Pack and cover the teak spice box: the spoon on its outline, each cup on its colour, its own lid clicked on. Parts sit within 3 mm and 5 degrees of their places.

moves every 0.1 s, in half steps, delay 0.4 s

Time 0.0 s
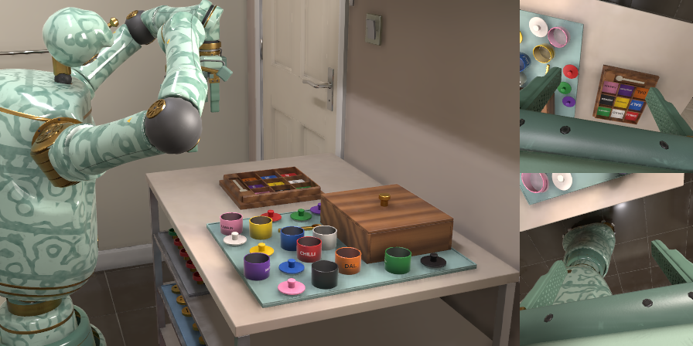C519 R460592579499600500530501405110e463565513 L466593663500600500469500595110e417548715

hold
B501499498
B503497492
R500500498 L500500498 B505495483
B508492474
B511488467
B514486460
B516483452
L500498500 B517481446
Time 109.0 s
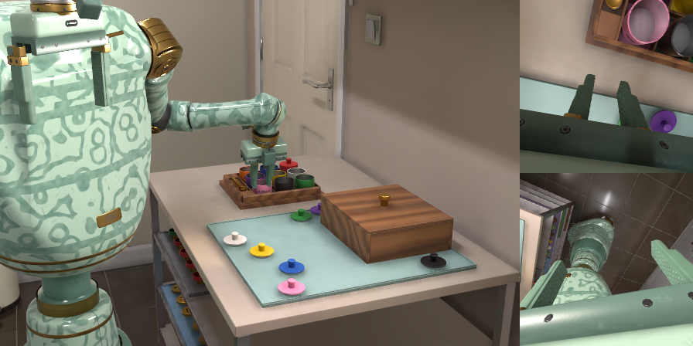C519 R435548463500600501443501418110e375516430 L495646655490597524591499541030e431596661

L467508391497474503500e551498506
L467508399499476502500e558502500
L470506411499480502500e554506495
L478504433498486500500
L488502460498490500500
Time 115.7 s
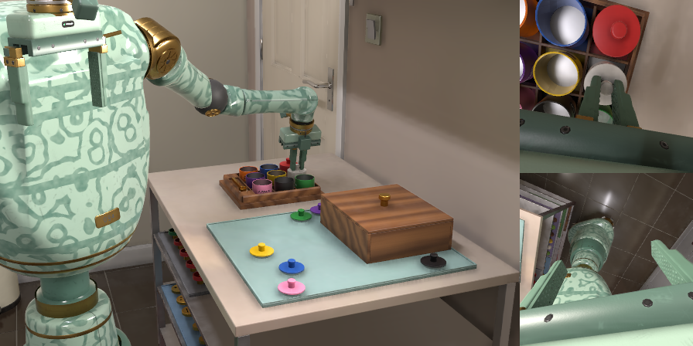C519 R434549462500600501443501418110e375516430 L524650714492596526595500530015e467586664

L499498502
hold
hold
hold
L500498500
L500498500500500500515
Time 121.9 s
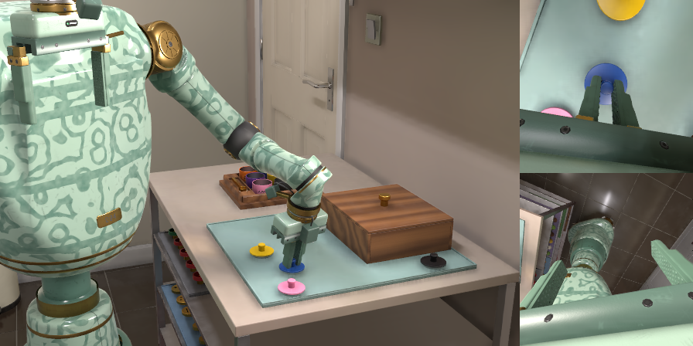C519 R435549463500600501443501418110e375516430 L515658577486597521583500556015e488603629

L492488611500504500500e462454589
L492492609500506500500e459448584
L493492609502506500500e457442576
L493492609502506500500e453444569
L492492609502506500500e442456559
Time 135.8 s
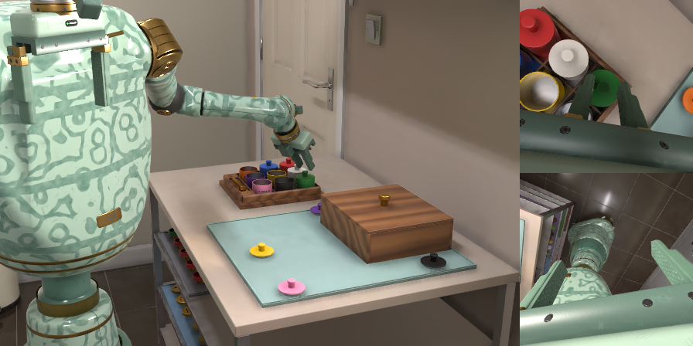C519 R434548463500600501443501418110e375516430 L533642695536585538573500432030e440585669

L577506442490502509500
L577508442490504509500
L577510442490504509500
L571516446490504509500e588498454
L559520455488504511500
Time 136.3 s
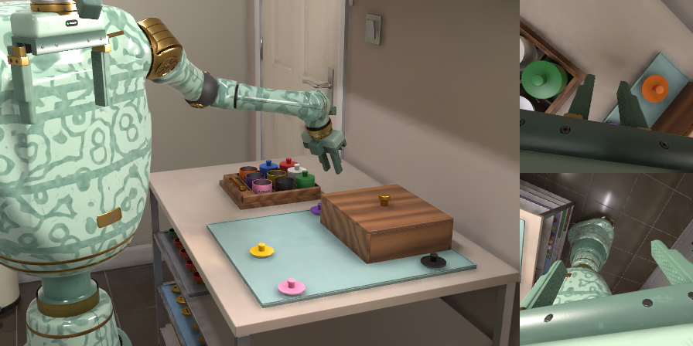C519 R435548463500600501443501418110e375516430 L554643680528592529572500430030e465581668

L538522468488502509500
L519518483491502506500
L506512492
L501504496498502500500
hold
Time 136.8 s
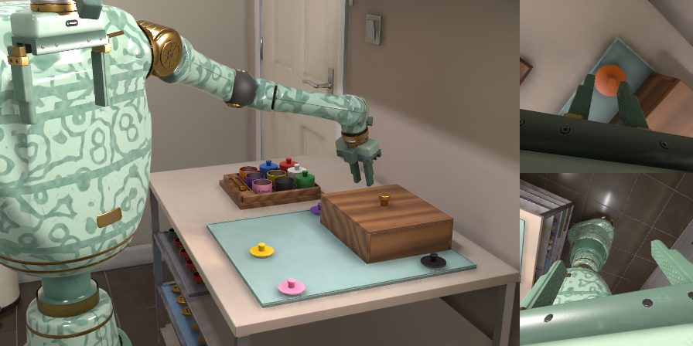C519 R435549463500600501443501418110e375516430 L568648670520596520570500429030e487580656

hold
L498526499
L496550499
L498552499
L498538500
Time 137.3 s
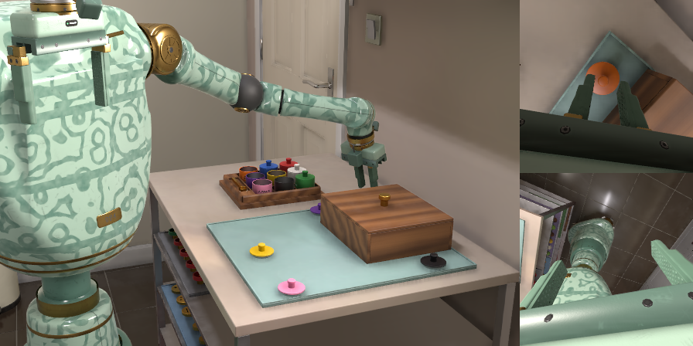C519 R435548463500600501443501418110e375516430 L569650669518597518570500428030e488582654

L498520500
hold
L500500500
hold
hold
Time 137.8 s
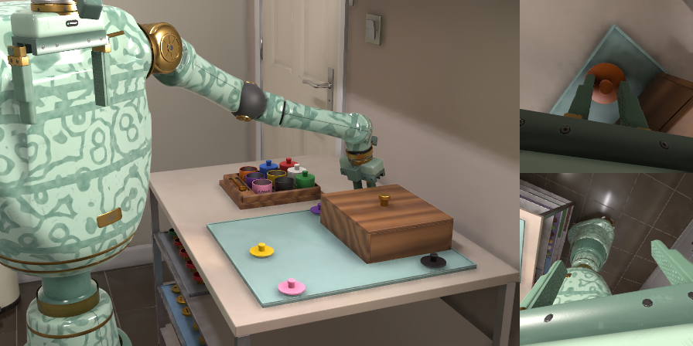C519 R435549463500600501443501418110e375516430 L569660669518597518570500428030e490586649

L500500500500500500478
hold
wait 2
L498494500
L498472500
L490450502500498500500
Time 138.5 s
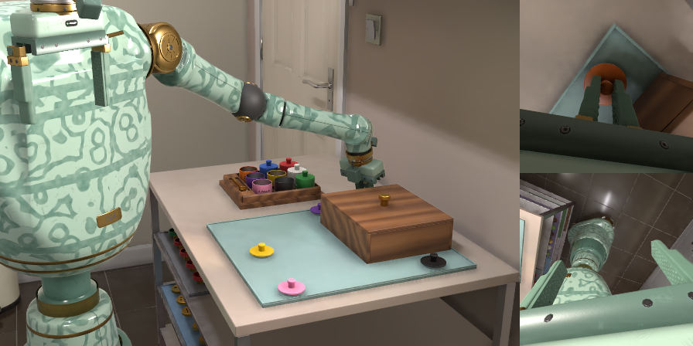C519 R435548463500600501443501418110e375516430 L569660669518597518569500428015e490586649

L458454506e451488551
L426470510e418510553
L407480514500498500500e405518550
L398484519e397516543
L394488522500498502500
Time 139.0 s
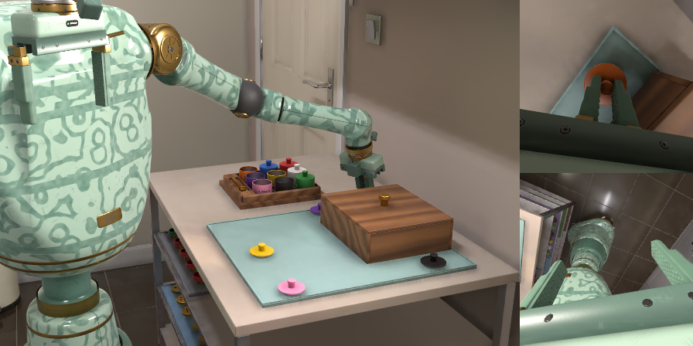C519 R435549463500600501443501418110e375516430 L565653669519597518570500429015e484583656

L395488524500496502500
L396488531
L399490541
L403490550500498500500
L407490556500496500500e411498499
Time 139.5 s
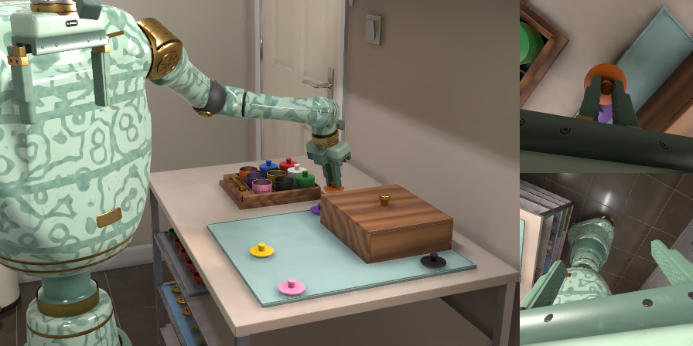C519 R435548463500600501443501418110e375516430 L542649673519596518571500429015e457587667

L410490561e418502491
L415490564e427516479
L418490567500498502500e435512479
L420490569e447514476
L423490572502498500500e457512477
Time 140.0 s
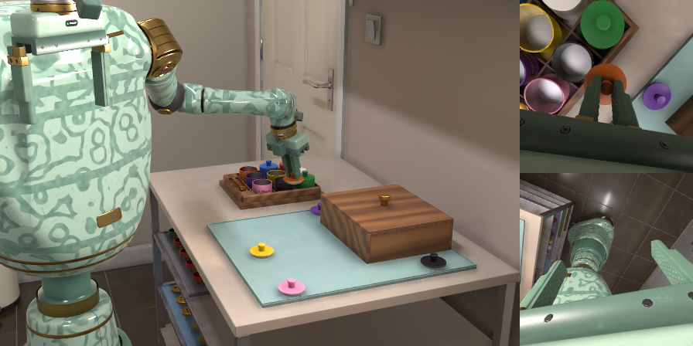C519 R435549463500600501443501418110e375516430 L513645687518597518573499431015e431586668

L427492571502498500500e463502484
L437492565e472492494
L453492551500498500500e485498496
L469494532e496510493
L484498518e504516491
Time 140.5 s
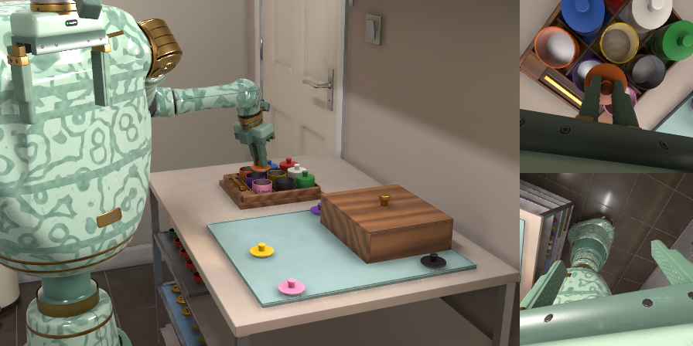C519 R435548463500600501443501418110e375516430 L494643704518597519573499432015e417589662

L494500508e502510493
Le501504498
hold
L500498500
hold
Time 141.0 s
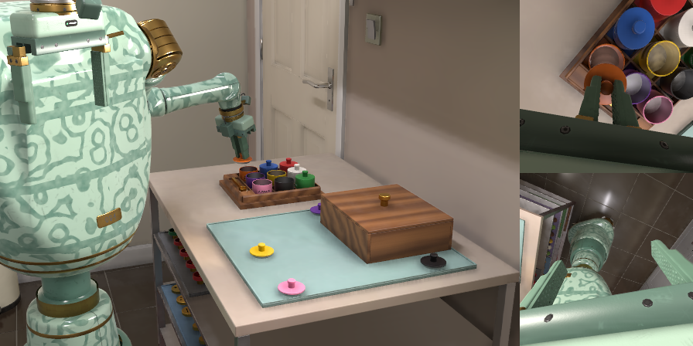C519 R435548463500600501443501418110e375516430 L485641714518597519574499433015e416591661

hold
L516508515
L530516530
L525524525
L511526512
L502524501
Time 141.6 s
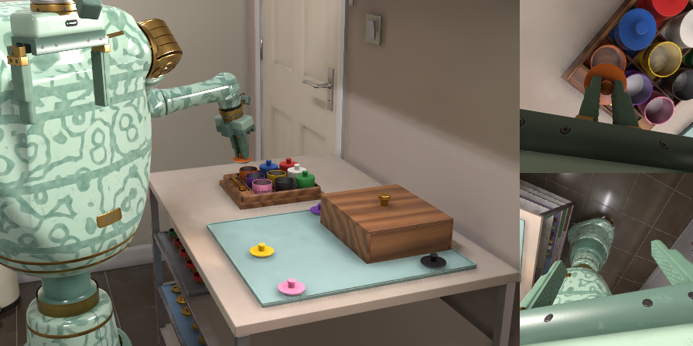C519 R435548463500600501443501418110e375516430 L485641714518597519574500433015e418591661

L500524498
L498528500
L500530502
L500528500
L500532500
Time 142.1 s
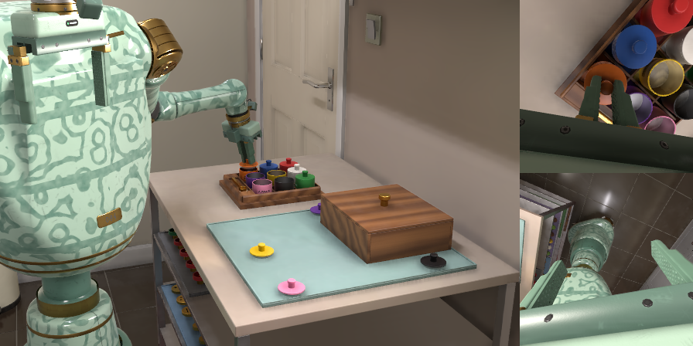C519 R435548463500600501443501418110e375516430 L489649718518597519574500433015e423593662

L500534500
L500530500
L498516500
L498500500e502502500
L498498500
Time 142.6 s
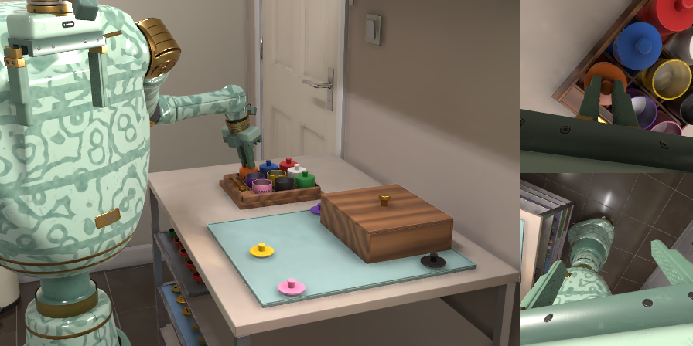C519 R434549462500600501443501418110e375516430 L489650718518596520574500433015e424593661

L500496500
hold
L500498500
hold
L500500500500500500515
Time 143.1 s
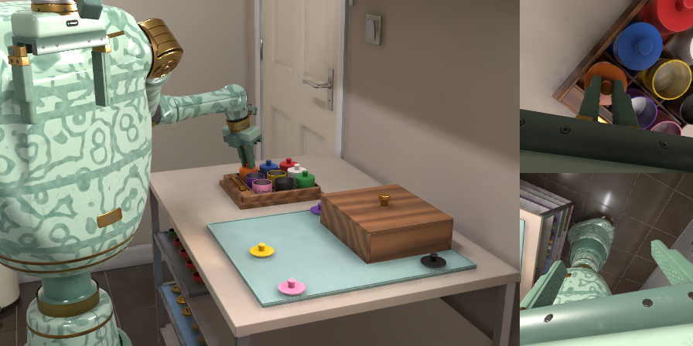C519 R435548463500600501443501418110e375516430 L489650718518597519574500433015e424594661

hold
hold
hold
L500494500
L500470498500500502500
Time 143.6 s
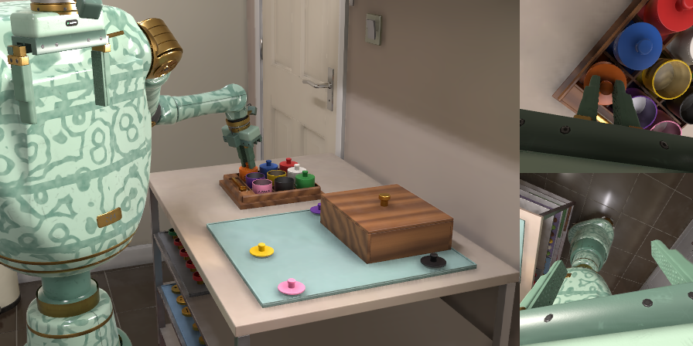C519 R435548463500600501443501418110e375516430 L489650718518597519574500433030e424594661

L499450488499500502500
L502460450495502503500
L507484410493502506500
L508500391495502505500e472512480
L508506389495502503500e476516477
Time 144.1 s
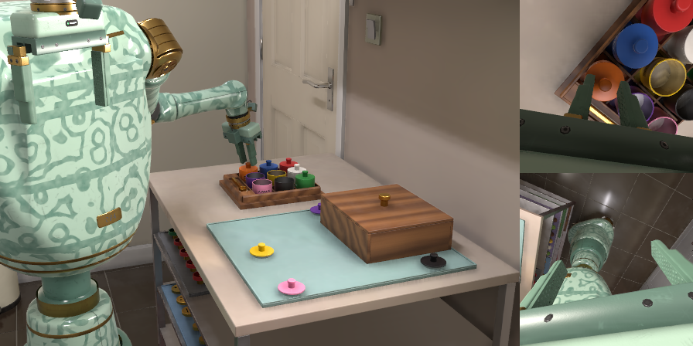C519 R435548463500600501443501418110e375516430 L489643716516597518574500433030e422591663

L508510389495502503500e481514482
L509510387493502506500e489510488
L509510387493502506500e496508491
L509510387493502506500e502508493
L508510389493502506500e509510496
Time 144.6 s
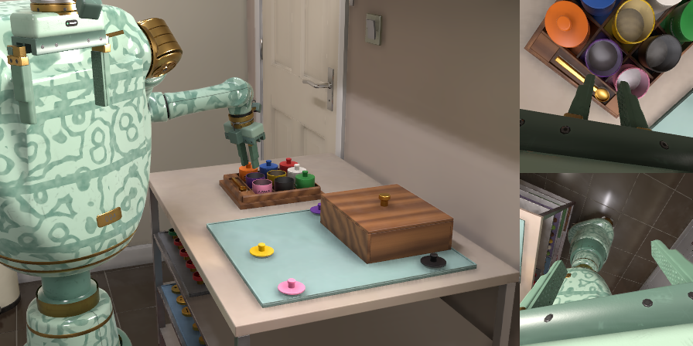C519 R435549463500600501443501418110e375516430 L491643690513598515573500432030e415593659

L508508389493502506500e516512498
L509508387493502504500e522514499
L509510387493500504500e531514501
L510510388493500506500e539516501
L508508389493502506500e549520496
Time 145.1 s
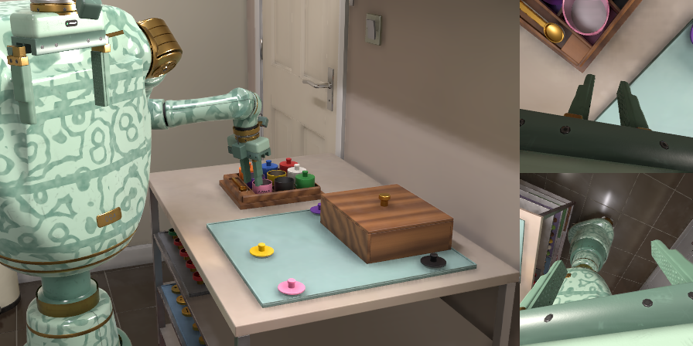C519 R435549463500600501443501418110e375516430 L493645660509599510572501430030e416595657

L510508388493502506500e555522497
L509508387493502506500e564524493
L510506388495502505500e569526487
L508506391495502505500e573528480
L508506399493502504500e568526475
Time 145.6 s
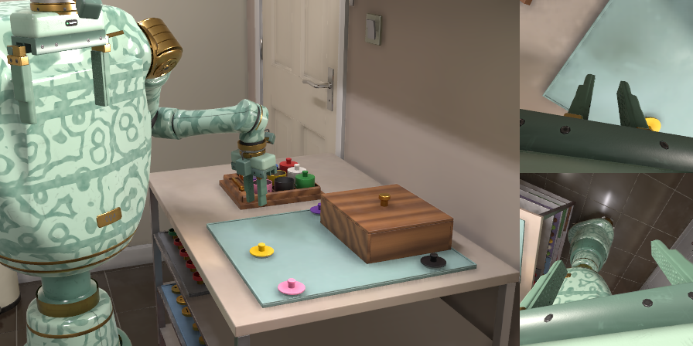C519 R435548463500600501443501418110e375516430 L496648630505600505571500430030e427600656

L507506410495502503500e561524471
L505504437497502503500
L503502462
L501500479496500501500
L499500488
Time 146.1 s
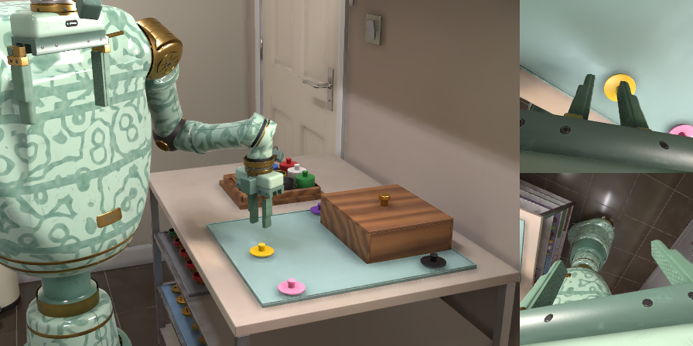C519 R435548463500600501443501418110e375516430 L498650603501600502570501429030e446607651

hold
hold
hold
L500524500
L500550500
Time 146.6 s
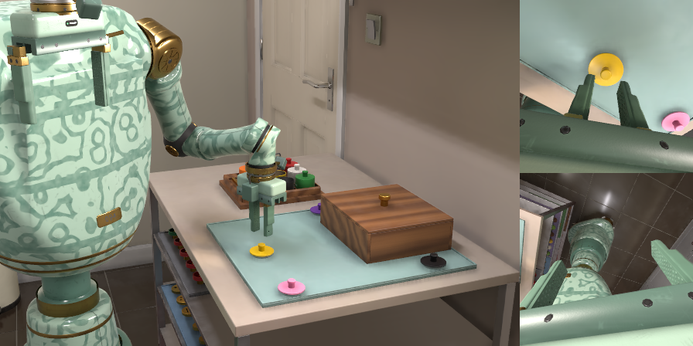C519 R435548463500600501443501418110e375516430 L498651597500600500570500428030e449609648

L498552500e470520477
L498538500e479514482
L500522500e489506490
hold
hold
hold
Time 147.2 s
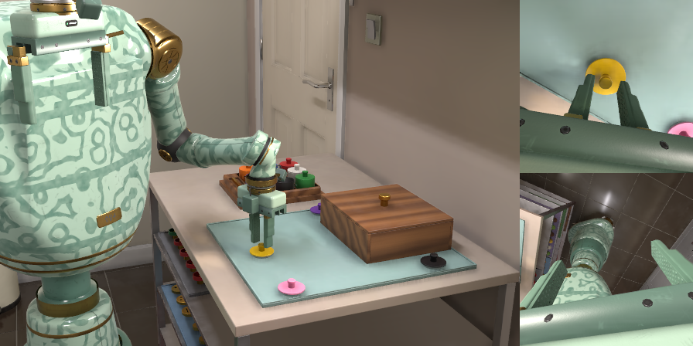C519 R435549463500600501443501418110e375516430 L498660597500600500570500428030e444612644

L500500500500500500478
hold
hold
hold
L499484502
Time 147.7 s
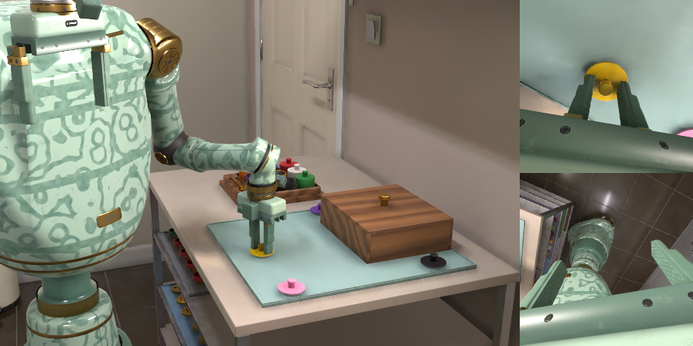C519 R435549463500600501443501418110e375516430 L498661597500600500570500428029e444612644

L499458504
L500450527e509480529
L504462567500498500500e485470541
L505476596e465466543
L505484606500498500500e458466537
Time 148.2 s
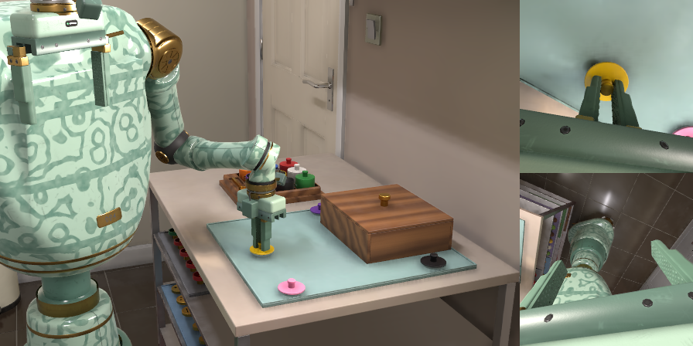C519 R435549463500600501443501418110e375516430 L498657597500600500570500428015e445611645

L505488606e458470529
L505490606502498500500e462474522
L506490608e467478516
L505490606502498500500e472482513
L505490606e480484511
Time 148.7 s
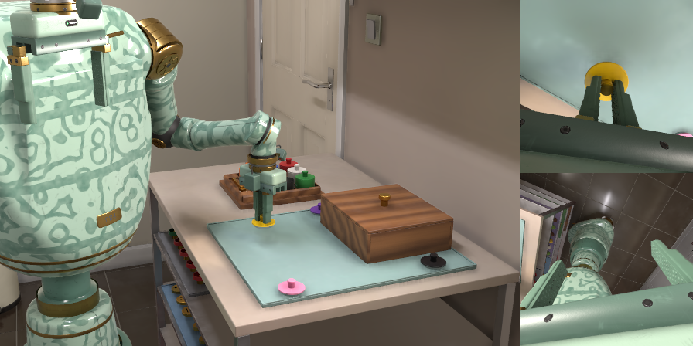C519 R435548463500600501443501418110e375516430 L499650620500600499571499429015e436603655

L505490606502498500500e486486512
L507490605e494488510
L507492605502498500500e500488510
L505490606e507488511
L505490604502498500500e513490511
